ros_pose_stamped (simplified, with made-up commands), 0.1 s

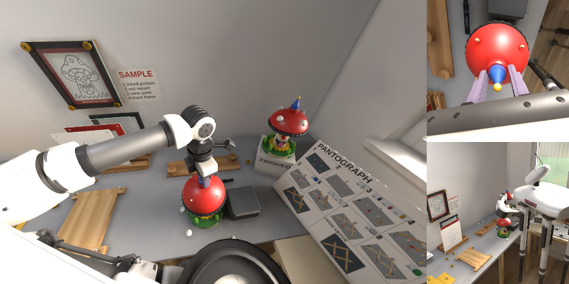R 489 139 1007, 0 -1 -100, -68 -74 1, 37. Base. Head 18 43. Camera 249 26 1416, 70 23 -68, 31 -95 0
pose: {position: {x: 0.4894, y: 0.1395, z: 1.0071}, orientation: {x: 0.932, y: -0.362, z: -0.001, w: 0.004}}
gripper: {position: 0.0371}
base: {forward: 0.0000, left: 0.0000, turn_left: 0.000}
head: {pan: 0.313, tilt: 0.745}

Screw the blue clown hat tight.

pose: {position: {x: 0.4893, y: 0.1395, z: 1.0071}, orientation: {x: 0.992, y: -0.126, z: 0.000, w: 0.004}}
base: {forward: -0.0001, left: 0.0000, turn_left: 0.000}
